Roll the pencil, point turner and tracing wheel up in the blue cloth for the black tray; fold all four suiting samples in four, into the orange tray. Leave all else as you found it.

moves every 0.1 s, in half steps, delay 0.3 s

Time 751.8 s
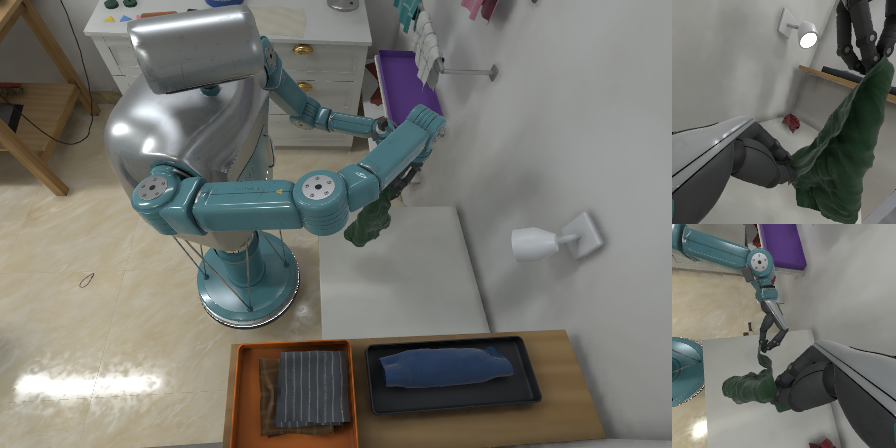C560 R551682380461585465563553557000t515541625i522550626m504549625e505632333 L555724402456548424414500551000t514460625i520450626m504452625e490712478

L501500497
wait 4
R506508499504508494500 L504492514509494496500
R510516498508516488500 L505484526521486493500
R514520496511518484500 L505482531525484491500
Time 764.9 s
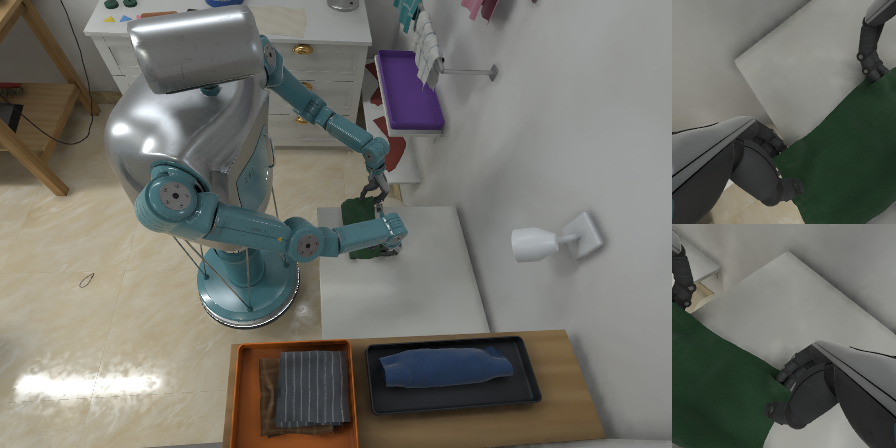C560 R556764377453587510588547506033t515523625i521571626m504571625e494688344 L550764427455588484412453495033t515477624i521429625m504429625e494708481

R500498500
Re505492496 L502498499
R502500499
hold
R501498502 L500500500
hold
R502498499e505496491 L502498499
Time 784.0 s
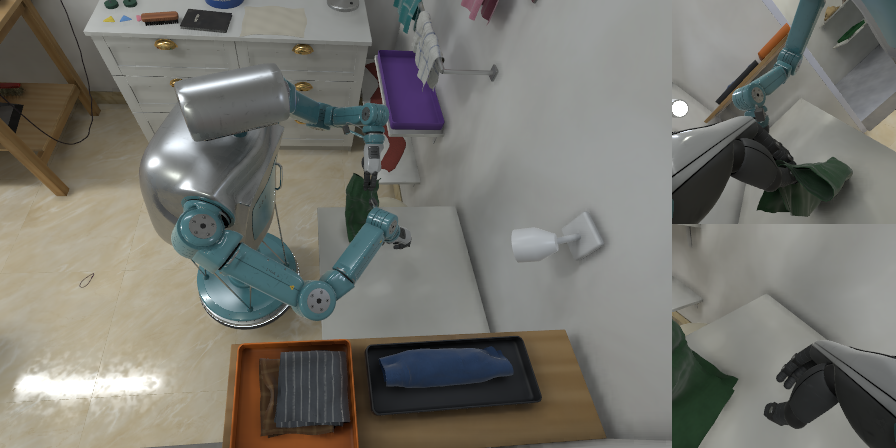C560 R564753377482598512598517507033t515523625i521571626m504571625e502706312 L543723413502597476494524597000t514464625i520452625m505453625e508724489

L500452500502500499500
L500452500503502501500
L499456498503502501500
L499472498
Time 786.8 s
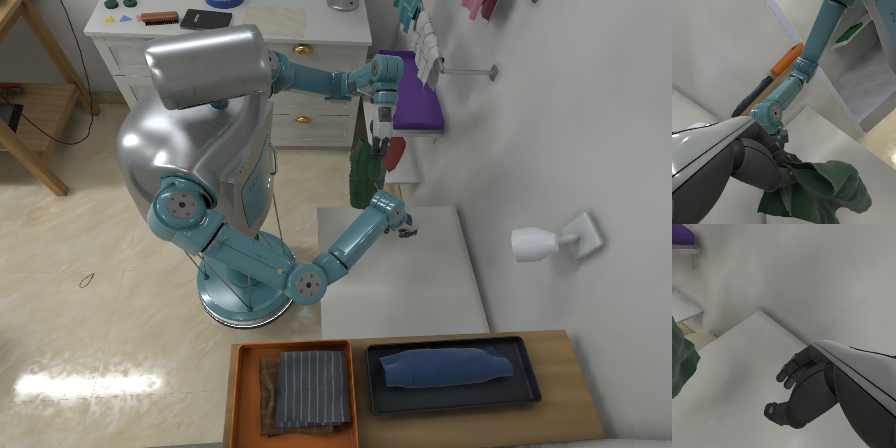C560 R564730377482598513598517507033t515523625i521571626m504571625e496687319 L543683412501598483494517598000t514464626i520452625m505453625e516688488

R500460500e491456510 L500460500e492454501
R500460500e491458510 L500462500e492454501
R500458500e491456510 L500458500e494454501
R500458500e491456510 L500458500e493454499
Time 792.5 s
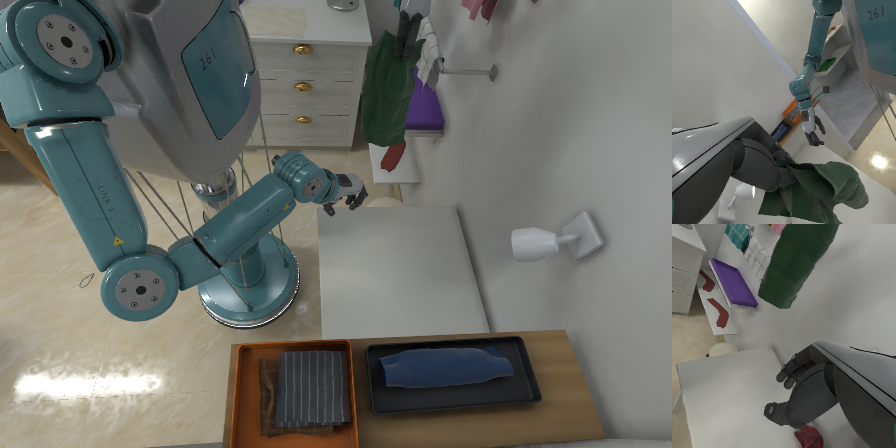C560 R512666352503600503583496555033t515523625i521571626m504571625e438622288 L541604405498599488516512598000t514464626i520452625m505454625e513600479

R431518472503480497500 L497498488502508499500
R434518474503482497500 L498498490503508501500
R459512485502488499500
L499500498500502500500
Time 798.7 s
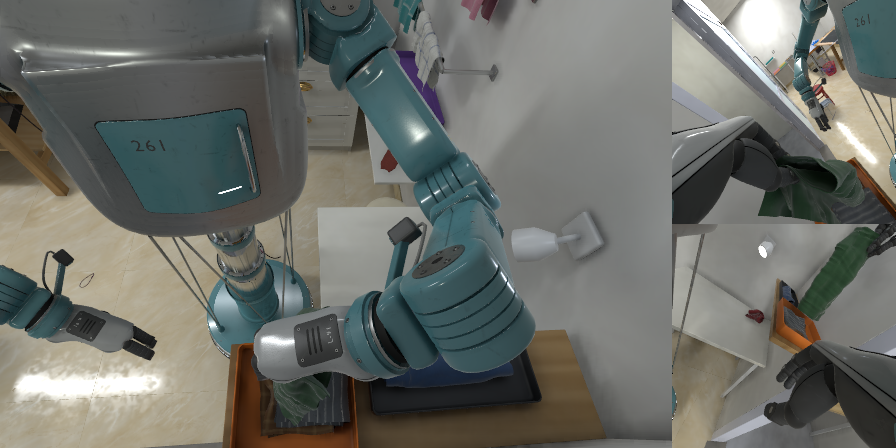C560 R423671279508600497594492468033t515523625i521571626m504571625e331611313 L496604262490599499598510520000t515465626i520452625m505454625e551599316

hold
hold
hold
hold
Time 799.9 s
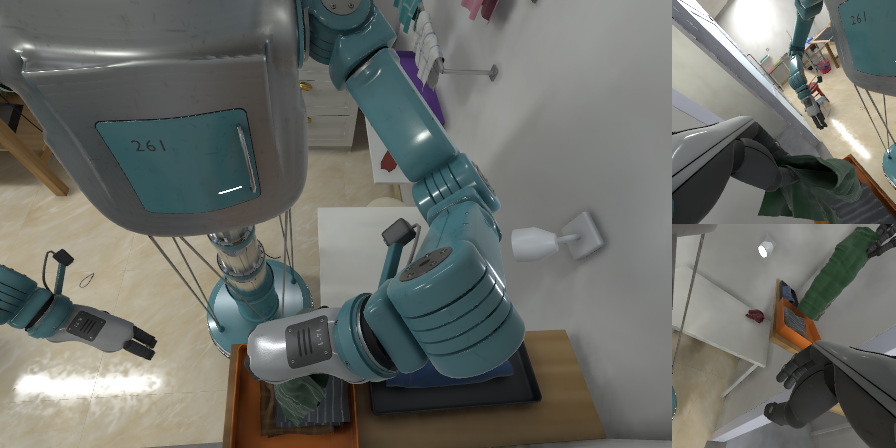C560 R423671279508600497594492468033t515523625i521571626m504571625e331611313 L495605262496600500599504516000t515465626i520452625m505454625e549597314

L488506499501506487500
L488506499500508485500e492478486
L488506497501508487500e494474487
L488504497502508486500e492472486
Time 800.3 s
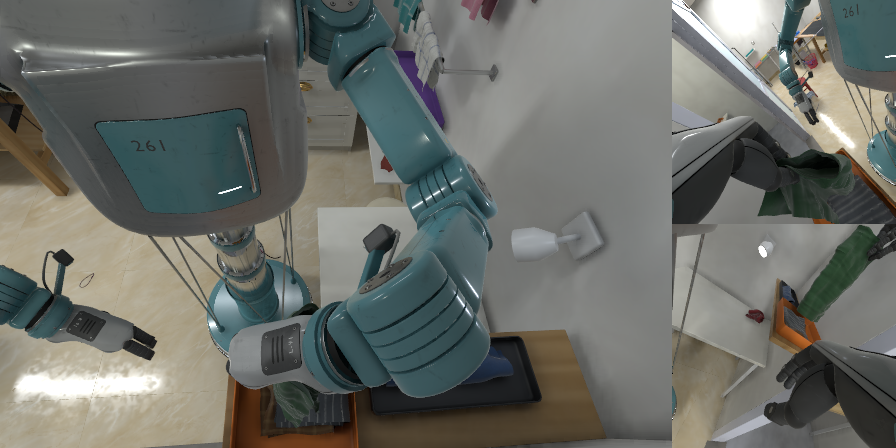C560 R423671279508600497594492468033t515523625i521571626m504571625e331611313 L493606261508600500599492510000t515465626i520452625m505454625e546594310

L488506497502508486500e487478486
L490506498501506487500e491480489
L493504499
L497500499499502498500
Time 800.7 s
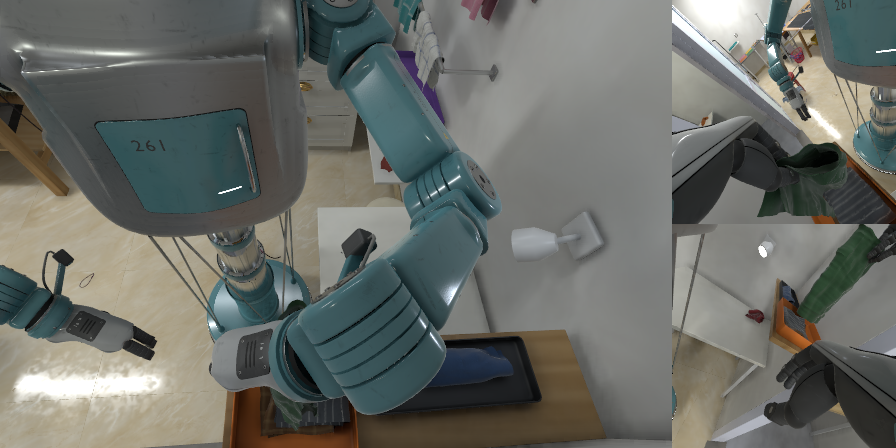C560 R423671279508600497594492468033t515523625i521571626m504571625e331611313 L491607260517598501598483505000t515465626i520452625m505454625e544589307

hold
hold
hold
hold
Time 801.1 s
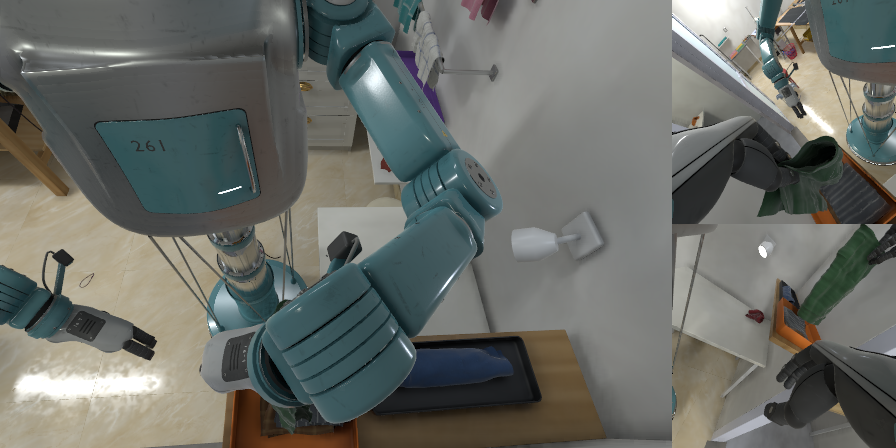C560 R423671279508600497594492468033t515523625i521571626m504571625e331611313 L490608260520598500598480503000t515465626i520452625m505454625e543587307

hold
hold
hold
hold
hold
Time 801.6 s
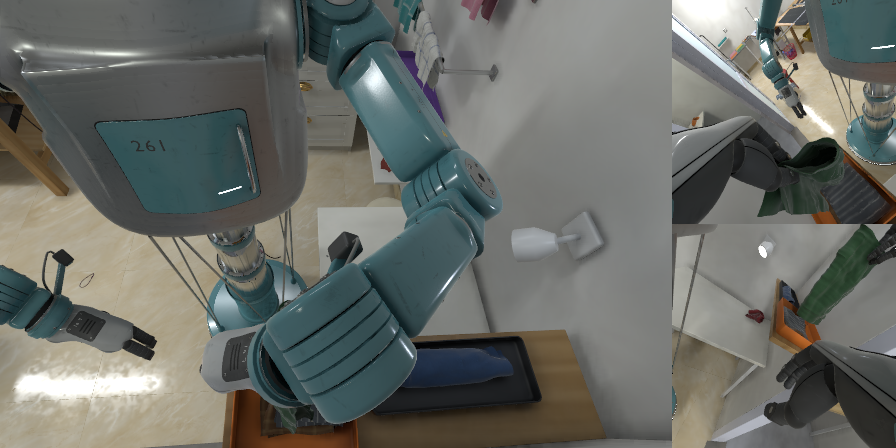C560 R423671279508600497594492468033t515523625i521571626m504571625e331611313 L490608260520598500598480503000t515465626i520452625m505454625e543587307

L496502502501504493500
L494504501500506485500e492478491
L490504502499508483500
L490502502499508483500e488472488
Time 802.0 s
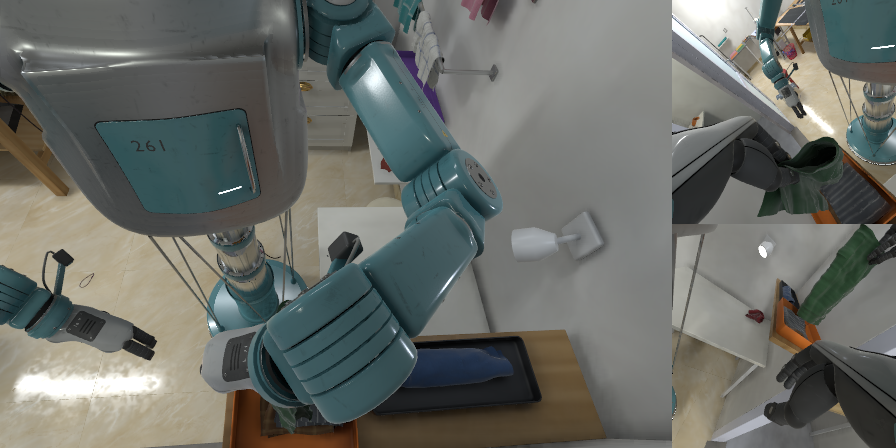C560 R423671279508600497594492468033t515523625i521571626m504571625e331611313 L490608260522598500598478502000t515465626i520452625m505454625e542587306

L490504502499508483500e489474490
L492504501499506483500e489470490
L492504501499506483500e487474490
L492502501499508483500e482478488
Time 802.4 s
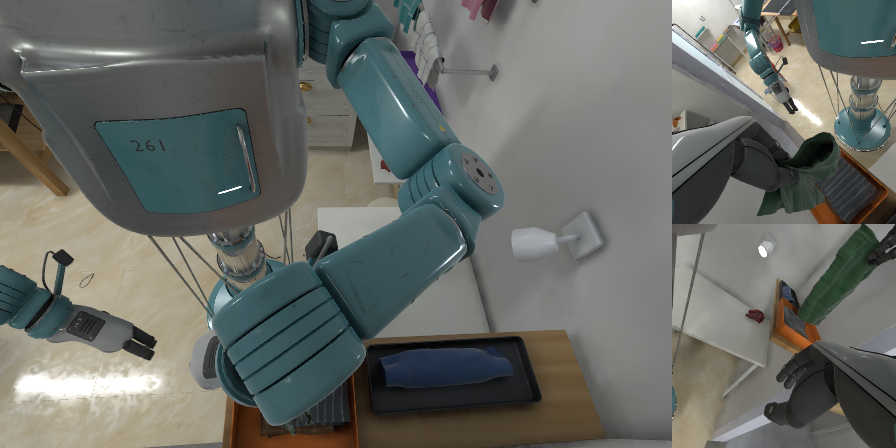C560 R423672279508600497594492468033t515523625i521571626m504571625e331611313 L489608260534594498594466497000t515465626i520452625m505454625e540581304

L492504501499508483500e483480490
L492504501500506485500e483478490
L496502500500504489500
hold
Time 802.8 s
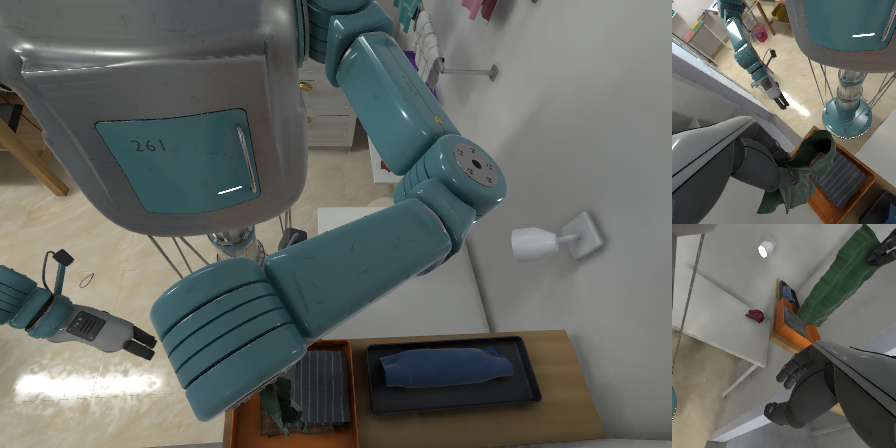C560 R423671279508600497594492468033t515523625i521571626m504571625e331611313 L487609261546589496588454492000t515465626i520452625m505454625e537576302

hold
hold
hold
hold
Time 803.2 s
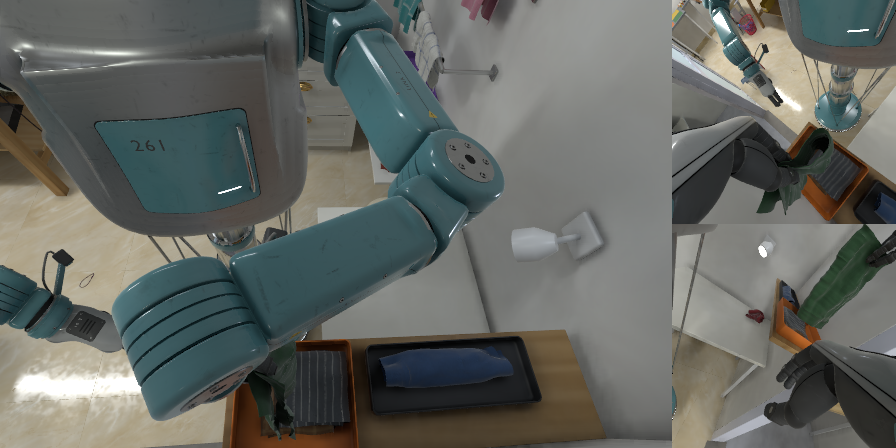C560 R423671279508600497594492468033t515523625i521571626m504571625e331611313 L487609261550586495586450491000t515465626i520452625m505454625e535574301

hold
hold
hold
L490504507501496502500
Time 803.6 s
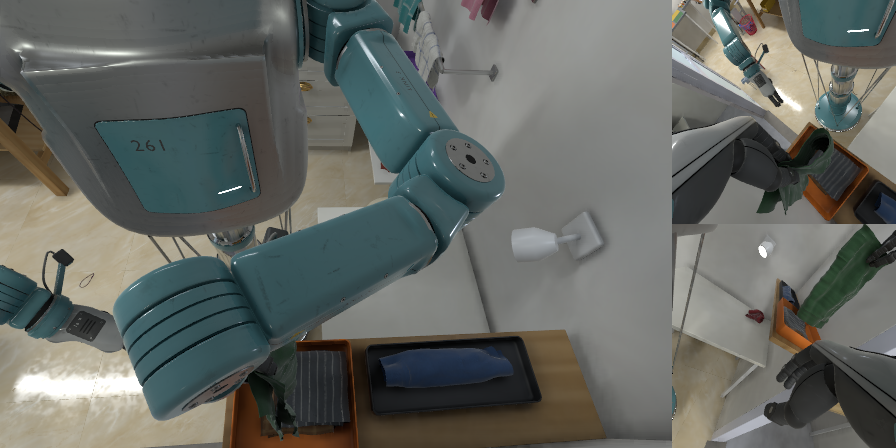C560 R423671279508600497594492468033t515523625i521571626m504571625e331611313 L487609261550587495586450491000t515465626i520452625m505454625e535575301

L480506513501492502500
L474508516501492502500
L473508514501492502500
L475508513501490502500
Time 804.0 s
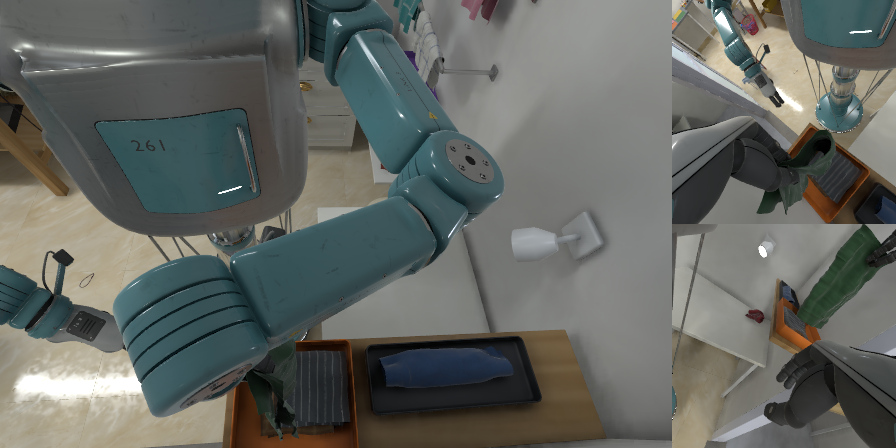C560 R423671279508600497594492468033t515523625i521571626m504571625e331611313 L485610262549587496587451493000t515465626i520452625m505454625e535575301

L478508514499490503500
L489512509499494503500
L499516503500496504500
L506520499
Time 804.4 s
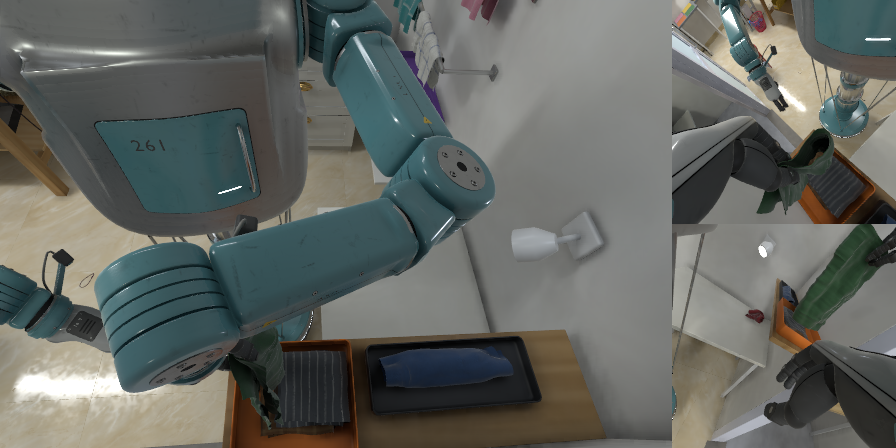C560 R423671279508600497594492468033t515523625i521571626m504571625e331611313 L480612265548588500588452499000t515465626i520452625m505454625e533577300

L506522499500498504500
L511520500500498509500
L515516500500500511500
L520516500500500511500
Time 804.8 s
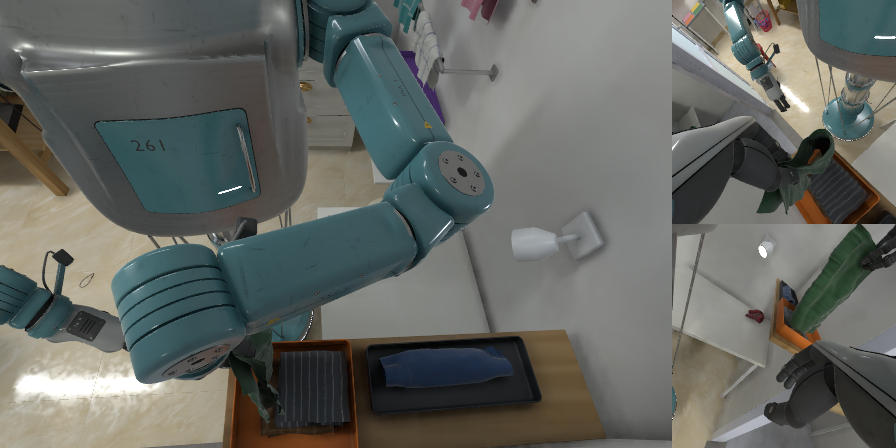C560 R423671279508600497594492468033t515523625i521571626m504571625e331611313 L480616265546589501589454501000t515465626i520452625m505454625e535580301

L520516500499500512500
L522518499499500513500
L523516498499498513500
L523516498499498513500
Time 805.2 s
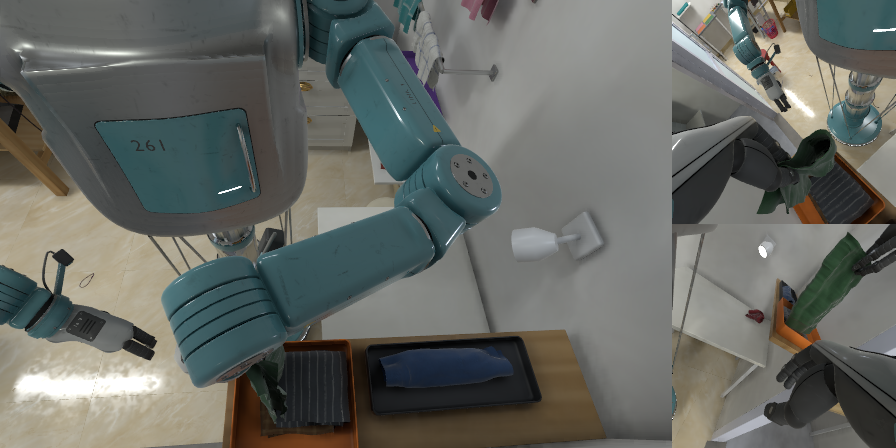C560 R423671279508600497594492468033t515523625i521571626m504571625e331611313 L483619265538592500592462501000t515465626i520452625m505454625e541584305

L523514497499498513500
L514510498501498508500
hold
hold
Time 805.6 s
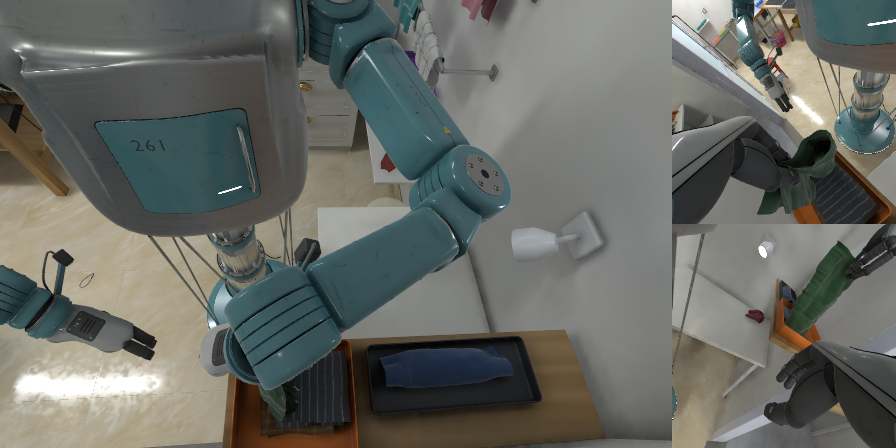C560 R423671279508600497594492468033t515523625i521571626m504571625e331611313 L488623265529596500596471503000t515465626i520452625m505454625e547588309

hold
hold
hold
L491490500500504489500
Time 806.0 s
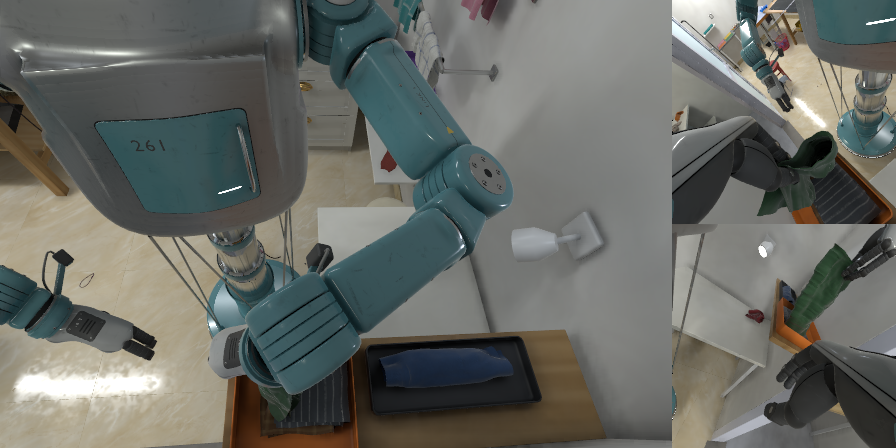C560 R423671279508600497594492468033t515523625i521571626m504571625e331611313 L488623265528596501596472503000t515465626i520452625m505454625e547588310

L483478501500508480500
L477474502499510474500
L478474501499510474500
L483478501498508477500
L488482503498506481500
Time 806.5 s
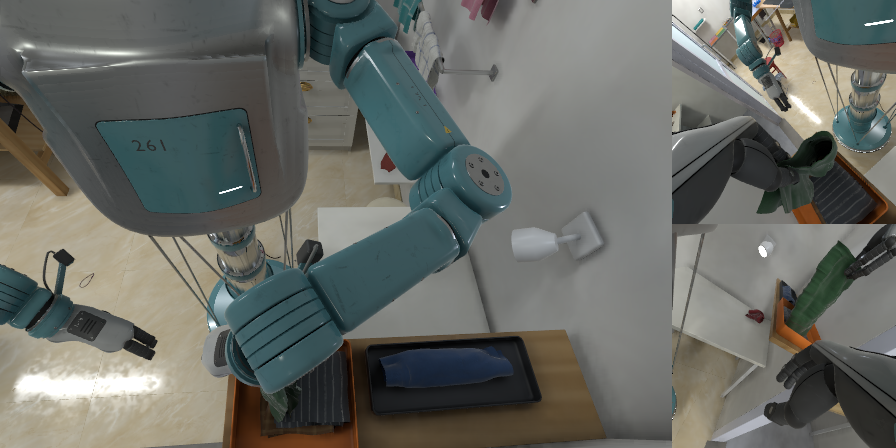C560 R423671279508600497594492468033t515523625i521571626m504571625e331611313 L487620265537593500593463499000t515465626i520452625m505454625e542584305

L490486502499506483500e479468487
L490486502499506483500e476464486
L488486503499506483500e475462487
L488486503499506483500e476472491
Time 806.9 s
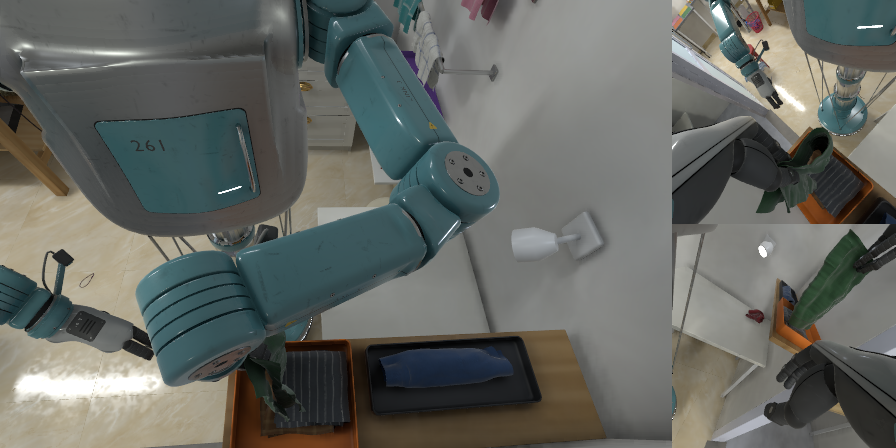C560 R423671279508600497594492468033t515523625i521571626m504571625e331611313 L484616265551586497586449495000t515465626i520452625m505454625e535578301

Le484482494
hold
L502500499500500500500
hold
